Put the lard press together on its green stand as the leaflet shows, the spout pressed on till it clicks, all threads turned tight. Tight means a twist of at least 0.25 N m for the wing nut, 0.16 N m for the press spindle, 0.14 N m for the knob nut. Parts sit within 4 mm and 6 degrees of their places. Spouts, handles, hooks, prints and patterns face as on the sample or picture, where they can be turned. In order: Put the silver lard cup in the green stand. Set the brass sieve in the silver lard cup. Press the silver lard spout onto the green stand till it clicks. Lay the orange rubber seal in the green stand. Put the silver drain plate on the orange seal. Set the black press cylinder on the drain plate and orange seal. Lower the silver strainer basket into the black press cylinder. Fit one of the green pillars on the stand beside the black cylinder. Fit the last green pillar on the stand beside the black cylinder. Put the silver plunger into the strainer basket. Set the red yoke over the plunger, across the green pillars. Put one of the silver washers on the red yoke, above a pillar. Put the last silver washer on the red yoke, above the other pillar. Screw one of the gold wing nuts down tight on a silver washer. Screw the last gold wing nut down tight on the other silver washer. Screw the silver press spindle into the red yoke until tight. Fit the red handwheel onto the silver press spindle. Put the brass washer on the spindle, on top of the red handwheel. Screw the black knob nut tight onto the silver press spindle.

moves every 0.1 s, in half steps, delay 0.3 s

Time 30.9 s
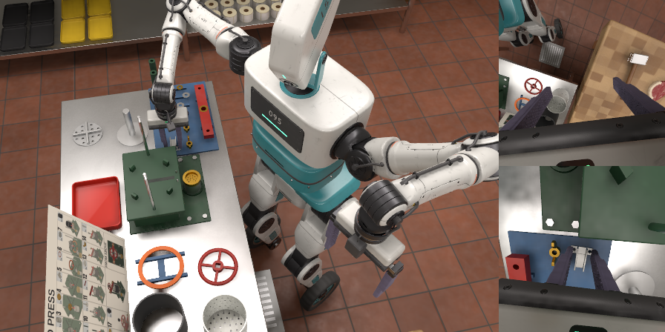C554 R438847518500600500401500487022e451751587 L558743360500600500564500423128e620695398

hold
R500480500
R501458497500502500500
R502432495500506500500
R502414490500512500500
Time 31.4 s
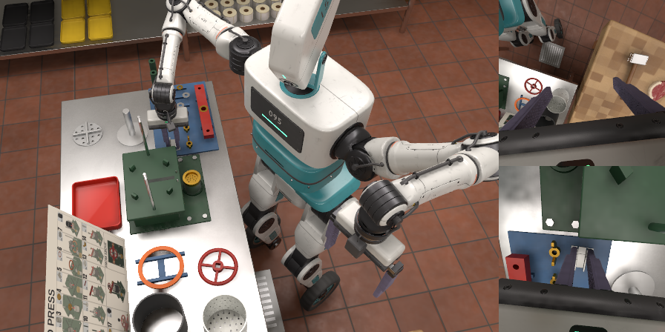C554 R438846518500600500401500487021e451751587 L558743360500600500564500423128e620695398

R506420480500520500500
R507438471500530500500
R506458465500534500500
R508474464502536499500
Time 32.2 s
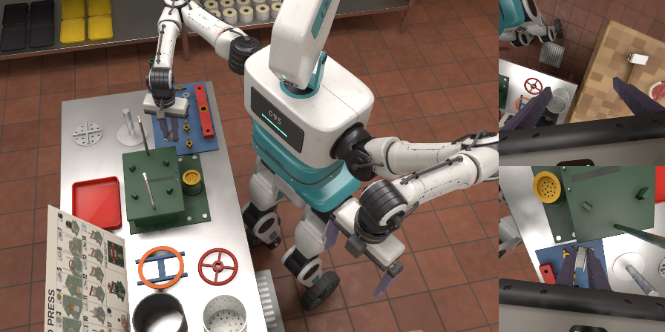C554 R440822508499600500403499523021e446749583 L558743359500600500564500423128e620695398

R508482464500538500500e473482464
R508484464500536500500e472480460
R507482462498536501500e476480465
R508484464497536499500
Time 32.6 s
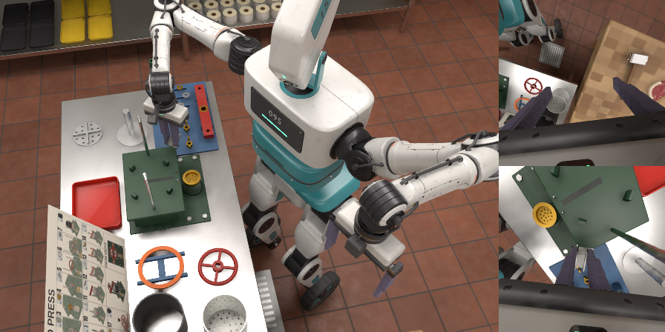C554 R442818500500600501413500549021e439746574 L558743360500600500564500423128e620695398

R508484464500538500500
R508482464500538500500
R508482464500536500500
R508482464499536498500
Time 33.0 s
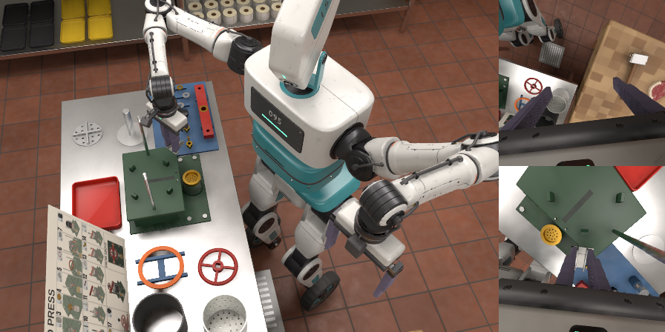C554 R444814492500600500430500571021e434742566 L558743360500600500564500423128e620695398

R508484464500538500500
R508484464500538500500
R506490465498536501500
R507502466497532499500
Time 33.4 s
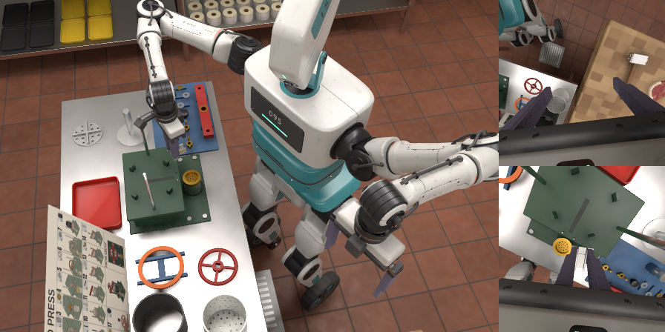C554 R446811484500600501453499588021e429739557 L558743360500600500564500423128e620695398

R507530475499526498500
R504554483500518500500e491510475
R502556490498510501500
R501544497
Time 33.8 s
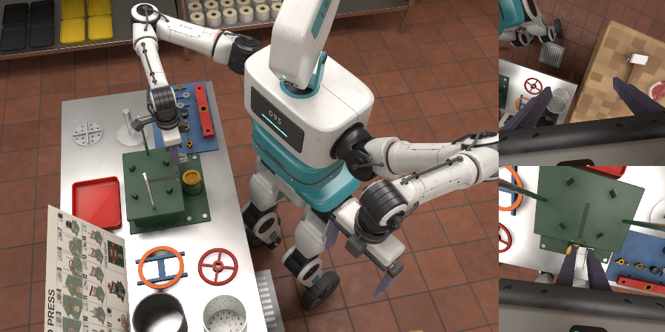C554 R447812477501600500475500597021e427738549 L558743360500600500564500423128e620695398

R500526500500500500500
hold
hold
hold
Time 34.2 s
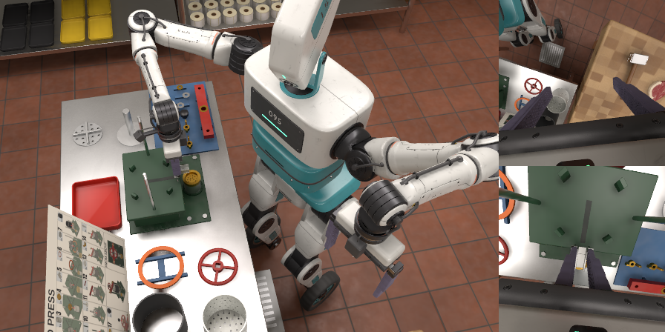C554 R447822476500600500480500598021e426741547 L558743360500600500564500423128e620695398

R500508500
R502518499
R502520499
R500516500
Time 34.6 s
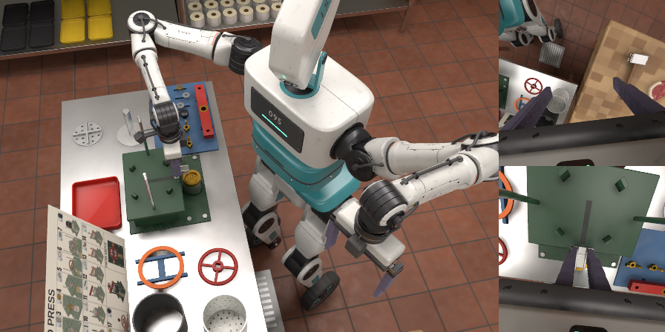C554 R447823476500600500480500598021e426741546 L558743360500600500564500423128e620695398

R498514501
R500516500
R500518500
R500520500
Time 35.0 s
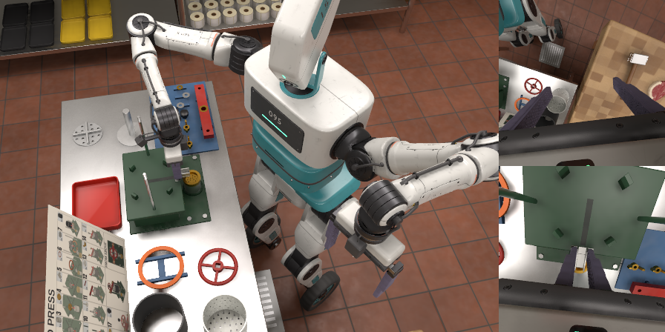C554 R447827476500600500480500598021e425743546 L558743360500600500564500423128e620695398

R500528500500500500500
R500534500
hold
R500530500
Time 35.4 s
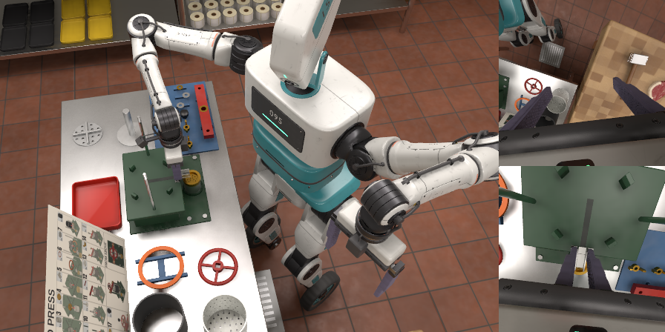C554 R448827476499600500480500598021e425744545 L559743360500600500564500423128e620695398

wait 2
R500522500
R500512500
R500504500
R500496500
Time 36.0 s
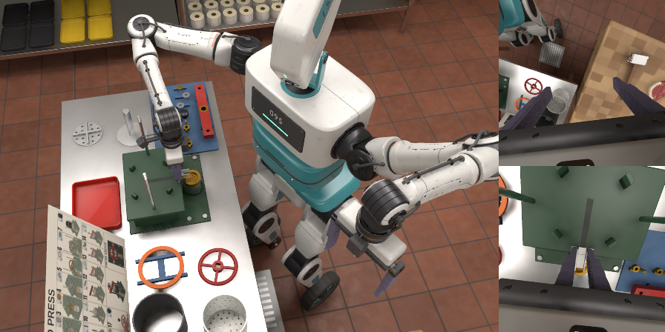C554 R447828476499600500480500598021e425744545 L559743360500600500564500423128e620695398

R500494500
hold
hold
R500494500500500500513
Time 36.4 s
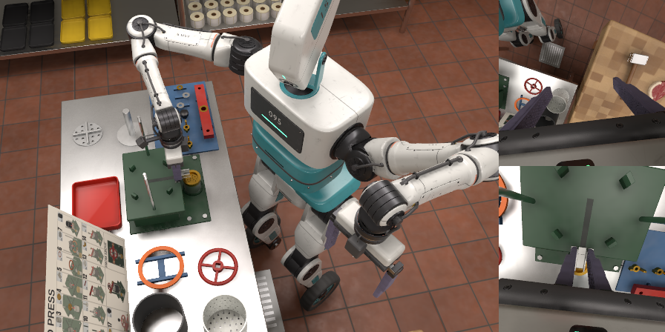C554 R447828476499600500480500598021e425744545 L558743359500600500564500423128e620695398

hold
hold
hold
hold
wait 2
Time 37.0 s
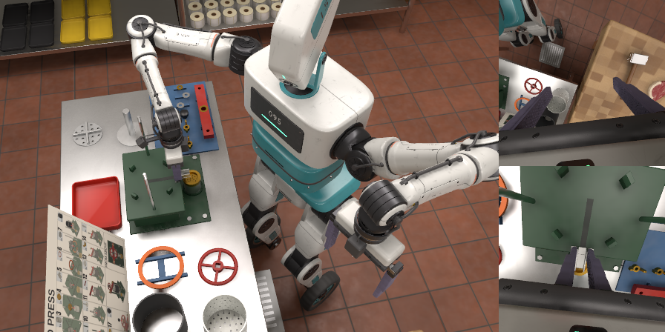C554 R447827475499600500480500598034e425744546 L558743360500600500564500423128e620695398

hold
hold
R502482499e501486497
R503462497
R511458484500494500500
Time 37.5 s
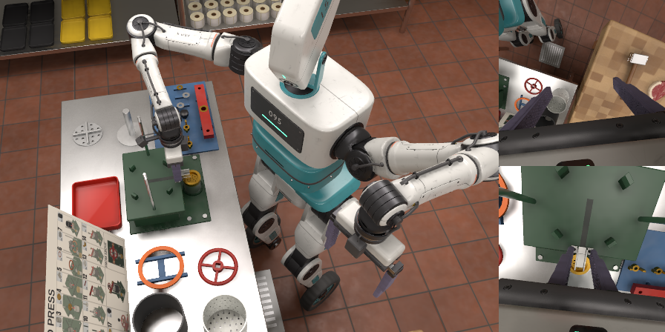C554 R447827476499600500480500598034e425744546 L558743360500600500564500423128e620695398

R521468467502486499496
R533488442502476499500
R544510422500468500500
R548520409499464498500e498502385
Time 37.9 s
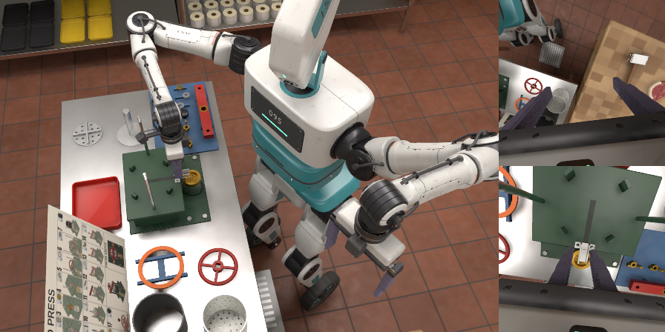C554 R450819472499600500475500597034e425739541 L558743360500600500564500423128e620695398

R542520405499464498500e507504386
R530520399498464501500e516508391
R518520396498464501500e520512402
R503518396499466498500e526514410
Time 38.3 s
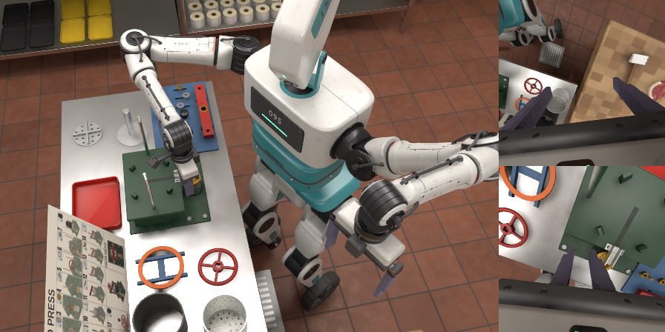C554 R459822453500600501451499587030e424739517 L558743360500600500564500423128e620694398

R491516395497468499500
R480516395498470501500
R474514396498472501500
R470516397498474501500
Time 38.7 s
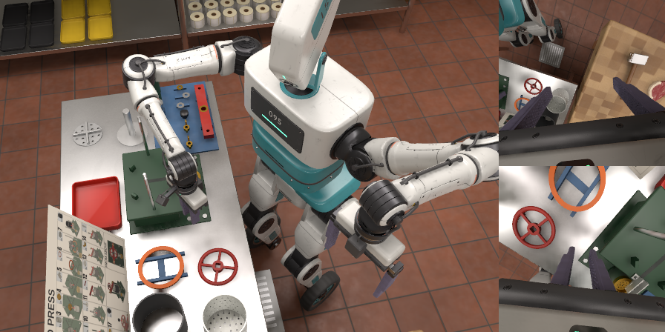C554 R461826430500600501430499572030e430743496 L558743360500600500564500423128e620695398

R469518400498474501500
R473522414496478502500
R478530435496482502500
R484538463498490501500
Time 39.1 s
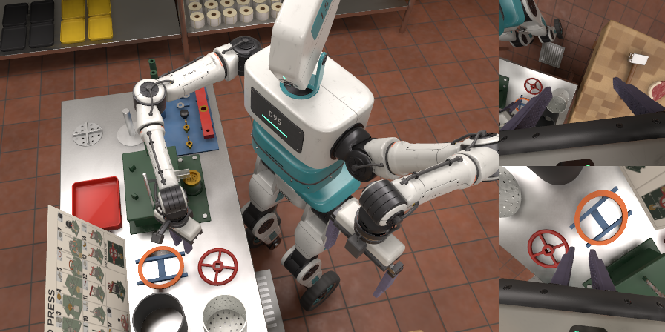C554 R455830408500600502417500556030e440749479 L558743360500600500564500423128e620695398

R489540485498496501500e515518489
R494526496
hold
R498502501
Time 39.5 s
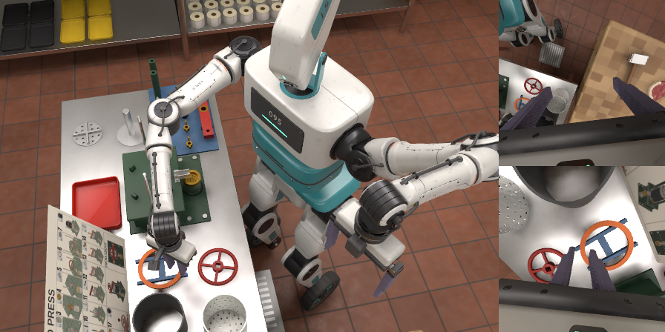C554 R452837398501600501412500548030e447754471 L558743359500600500564500423128e620695398

hold
hold
hold
R497510499
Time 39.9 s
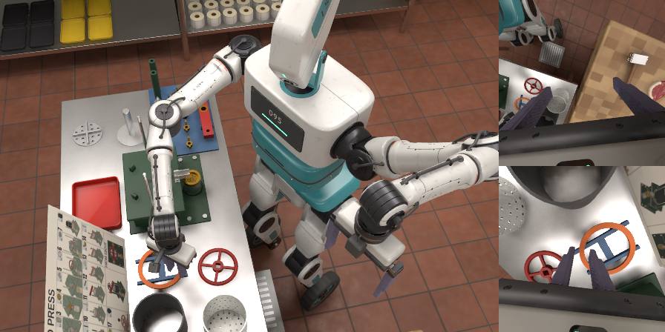C554 R452838398500600500412500548030e447755471 L558743360500600500564500423128e620694397

R497522499
R500534500
R500540500
R500534500
R502524499
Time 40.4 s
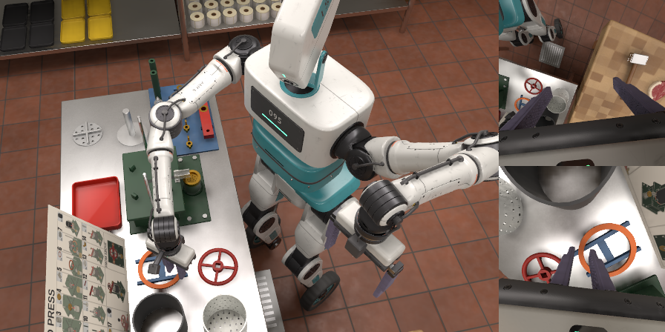C554 R452843398500600500412500548030e448757471 L558743360500600500564500423128e620694397

R500512500
hold
hold
R500500500498500501477
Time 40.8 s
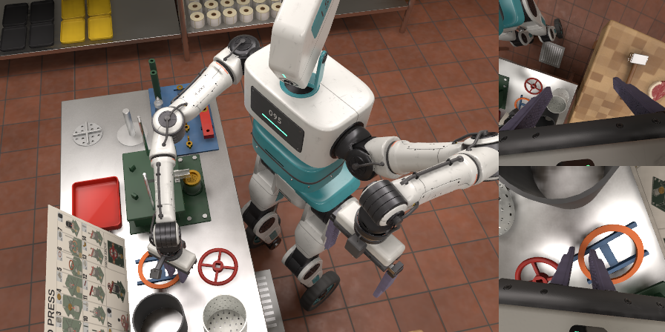C554 R452848398500600500412500548030e449761470 L558743360500600500564500423128e620694397

hold
hold
hold
hold
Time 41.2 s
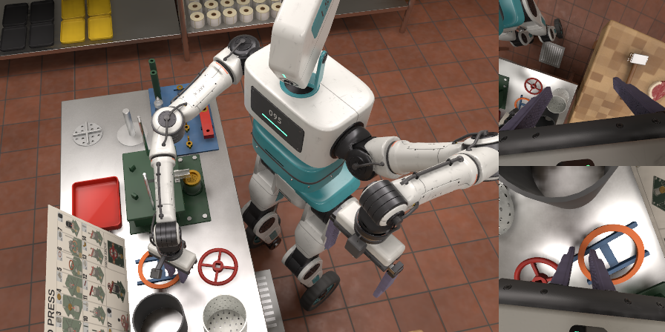C554 R452848398500600499412500548030e449761471 L558743360500600500564500423128e620694397

hold
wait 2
R500480500
R500456500
R500428500e487456501
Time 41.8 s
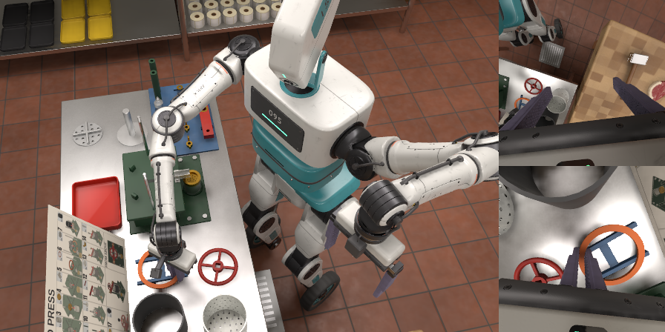C554 R452848398500600499412500548012e449761471 L558743360500600500564500423128e620694397

R500408500e488444503
R500396500e491444504
R500392500e495442504
R501394502
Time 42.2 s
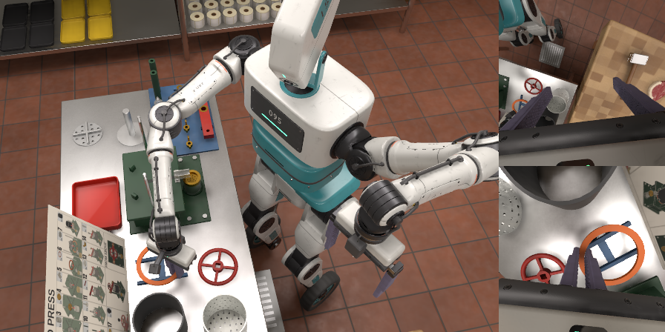C554 R452837398499600499412500548012e446752472 L558743360500600500564500423128e620695398

R500394500
R499394503502502499500
R497394508502504499500
R491396515501510502500e504446509
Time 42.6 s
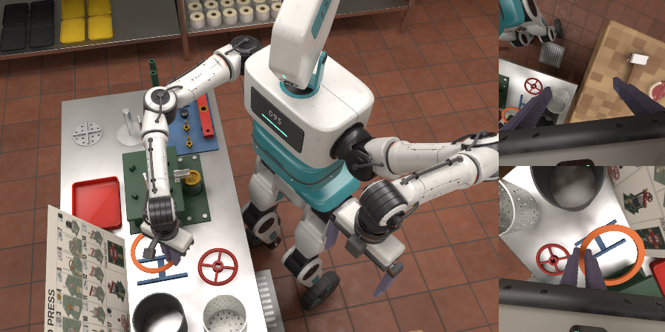C554 R452813398500600499412500548012e445740474 L558743360500600500564500423128e620695398

R487400525500516500500e499440518
R482408538500522500500
R475422552500530500500
R471442558502536499500
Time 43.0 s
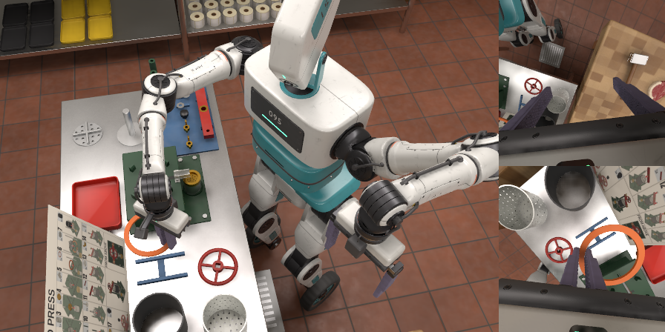C554 R451790401499600499415500553012e446728476 L558743359500600500564500423128e620695398

R470462561502538499500
R470478561502538499500
R470486561500536500500
R471490563500536500500e474488560
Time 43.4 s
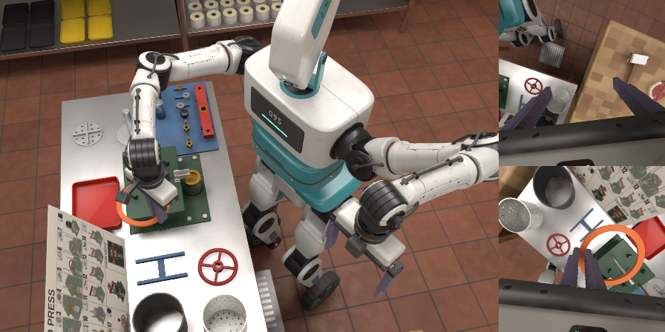C554 R445775412499600499430500571012e440721488 L558743360500600500564500423128e620695398

R473492562502538499500e478488560
R470492561502538499500
R470492561502536499500
R470492561500536500500
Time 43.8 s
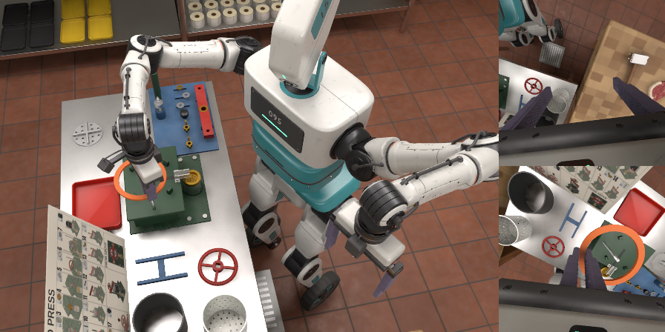C554 R439771426499600499453500588012e434719501 L558743360500600500564500423128e620695398

R470496561500538500500
R470510561502538499500
R470526561502536499500e489510559
R472552556500534500500e487520560
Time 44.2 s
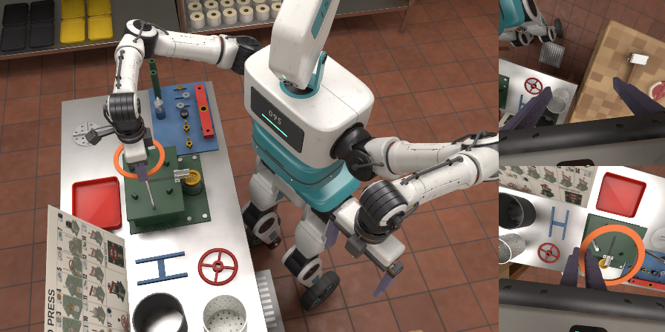C554 R432770439499600499480501598012e430719515 L558743359500600500564500423128e620695398

R478576549500530500500e486532554
R483596536502520499500e486540539
R489602520503512501500e489540524
R495604509501506502500e490542511
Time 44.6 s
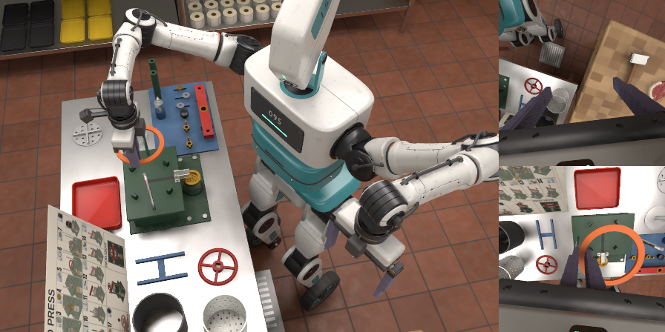C554 R426778452499600499507501600012e427724528 L558743360500600500564500423128e620695398

R499604503e491542508
R499604503e492540501
R500598500e493540494
R500578500e495534493
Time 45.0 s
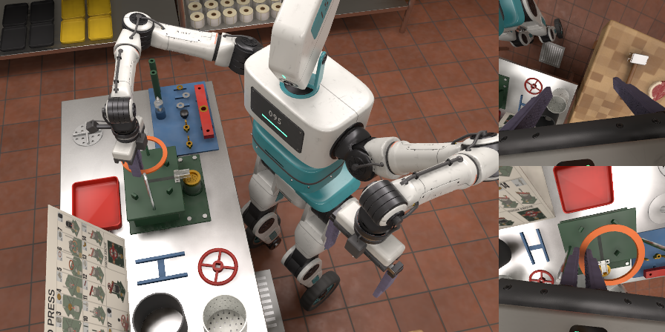C554 R424801456499600501515500599012e425733531 L558743359500600500564500423128e620695398

R500552500e497520499
R500524500
R500508500
hold
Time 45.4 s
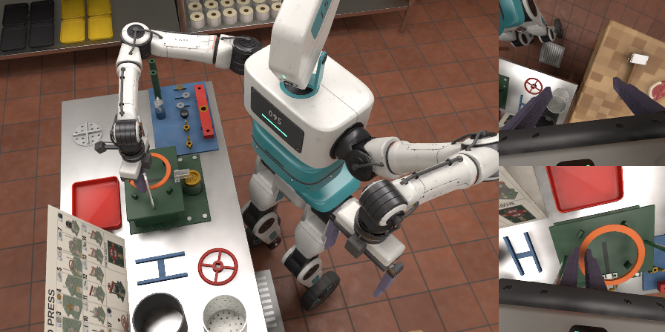C554 R424820456499600501515500599012e423740530 L558743359500600500564500423128e620695398

hold
R502508499499500498500
R502516499
R500520500
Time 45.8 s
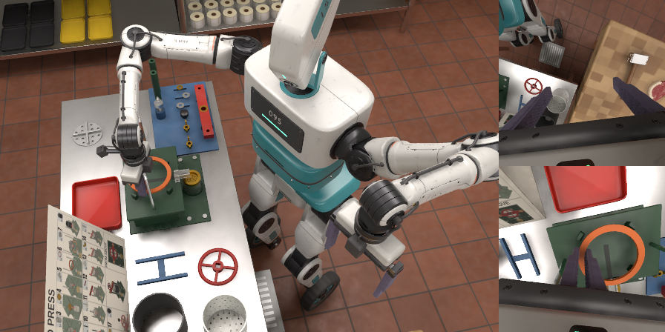C554 R424822456499600500515500599012e423741530 L558743360500600500564500423128e620695398

R500518500
R502518499
R500518500
R500518500
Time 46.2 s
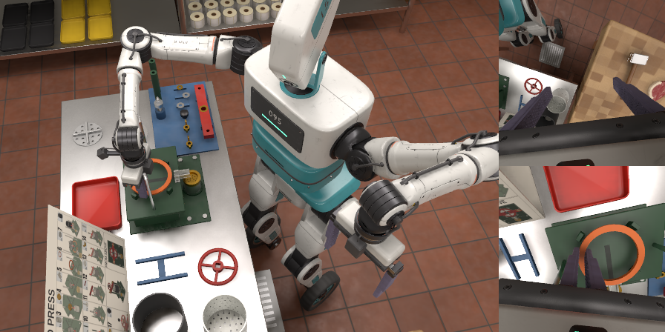C554 R424826456500600500515500599012e423742530 L558743360500600500564500423128e620695398

R500516500
R500510500
hold
hold
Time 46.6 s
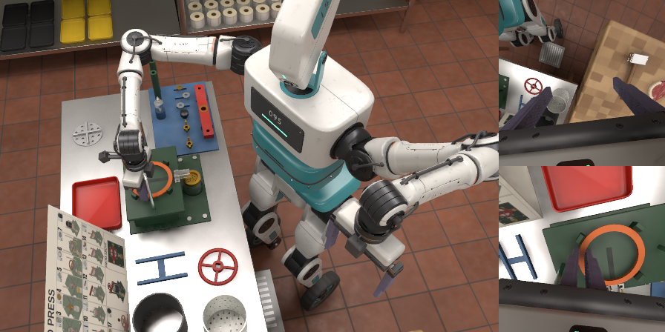C554 R424830456500600500515500599012e423744529 L558743360500600500564500423128e620695398

R500502500500500500512
hold
hold
R500502500
hold
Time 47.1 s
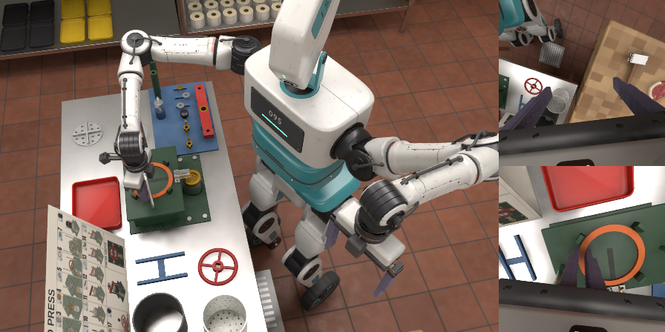C554 R424830456500600500515500599020e423744529 L558743360500600500564500423128e620695398

hold
R500482500
R497462503
R489446516500498500503
R477444532500496500500
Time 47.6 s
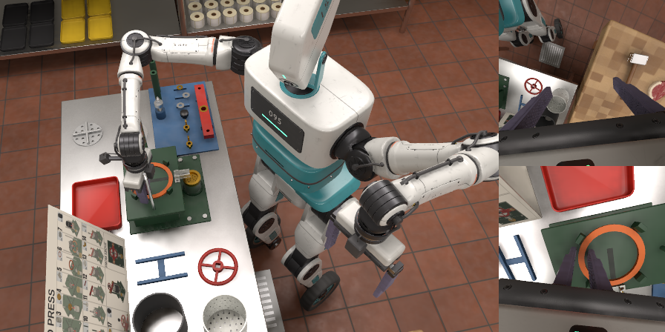C554 R424829456500600500515500599024e423744529 L558743360500600500564500423128e620695398

R458462553500492500500e507484556
R445484570500490500500e510496568
R439500579502488499500e513502569
R438508584502488499500
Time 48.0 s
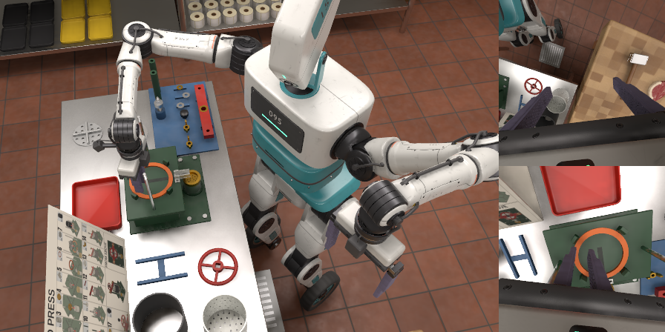C554 R419818463499600500512501599027e424740537 L558743359500600500564500423128e620695398

R438508584500488500500
R436508583500488500500
R436508583501488502500
R438510584503488501500
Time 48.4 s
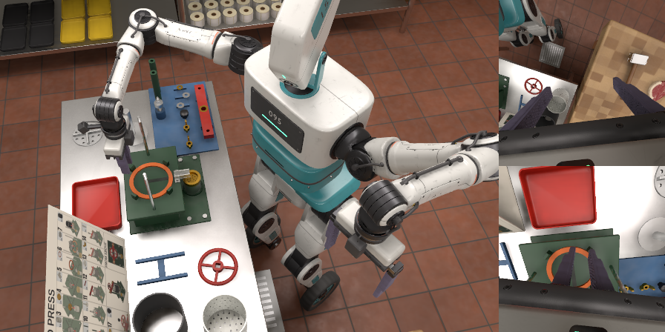C554 R406819481500600499503501600027e428742553 L558743359500600500564500423128e620695398

R438508584502488499500
R436508583500488500500e515502530
R436508583501488502500
R438508582501488502500
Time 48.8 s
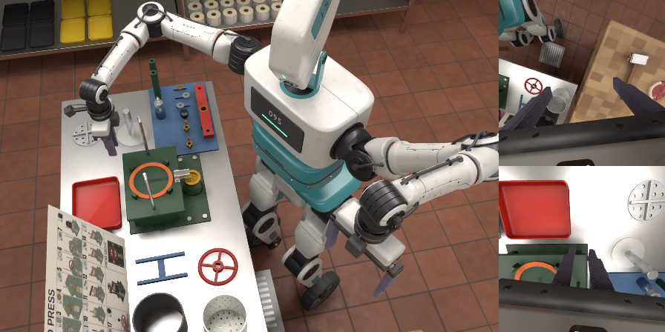C554 R392821499500600500493500600027e432745563 L558743360500600500564500423128e620695398

R438510582503488501500
R438508582501488502500
R439514581501488502500
R441526576501490502500
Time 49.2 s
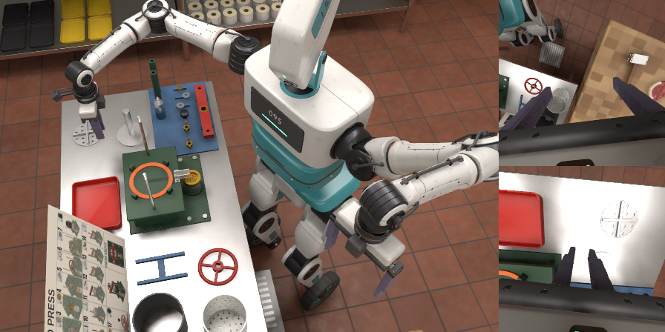C554 R378823518500600500485500599027e434746567 L558743360500600500564500423128e620695398

R453548558501492502500
R467566539501494502500
R483564521e489512479 Le498500501
R494548507
